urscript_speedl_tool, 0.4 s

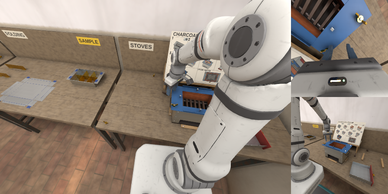R 156 496 439, 1 100 0, -76 0 -65, 44. Base. Camera 674, 0 78 62, 100 0 0

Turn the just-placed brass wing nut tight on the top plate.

speedl(in_tool([-0.054, -0.073, -0.001, 0.00, 0.00, 0.00]), a=5)
rq_move(153)
set_base([0.000, 0.000, 0.000])
